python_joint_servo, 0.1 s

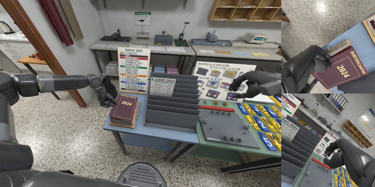R joints 128 89 -102 139 -115 71 -126, 387 -323 342, 34 -1 -94, 94 -2 34, 14, tips 15 32 124, 23 61 125, 6 62 126, -10 40 66, -22 39 59. L joints 99 55 -121 97 103 -59 128, 456 241 84, 4 -76 -65, 3 -65 76, 0, tips 15 -41 124, 24 -55 126, 6 -55 126, -10 -43 56, -22 -42 51. Torso joints 376. Base. Head 8 45. Camera 72 11 601, 70 10 -71, 14 -99 0
right.servo_j([2.238, 1.560, -1.785, 2.423, -2.009, 1.242, -2.192])
right.gripper.move(0.014)
right.move_thumb(0.015, 0.032, 0.124)
right.move_index(0.023, 0.061, 0.125)
right.move_middle(0.006, 0.062, 0.126)
right.move_ring(-0.010, 0.040, 0.066)
right.move_little(-0.022, 0.039, 0.059)
left.servo_j([1.736, 0.968, -2.103, 1.700, 1.794, -1.022, 2.242])
left.gripper.move(0.000)
left.move_thumb(0.015, -0.041, 0.124)
left.move_index(0.024, -0.055, 0.126)
left.move_middle(0.006, -0.055, 0.126)
left.move_ring(-0.010, -0.043, 0.056)
left.move_little(-0.022, -0.042, 0.051)
torso.move(0.376)
base.move(0.000, 0.000, 0.000)
head.move(0.141, 0.786)

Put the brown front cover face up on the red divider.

right.gripper.move(0.015)
right.move_middle(0.006, 0.062, 0.125)
right.move_little(-0.021, 0.039, 0.059)
left.servo_j([1.734, 0.962, -2.106, 1.699, 1.785, -1.020, 2.263])
left.move_thumb(0.017, -0.055, 0.119)
left.move_index(0.022, -0.044, 0.122)
left.move_middle(0.006, -0.046, 0.121)
left.move_ring(-0.010, -0.044, 0.055)
left.move_little(-0.021, -0.041, 0.051)
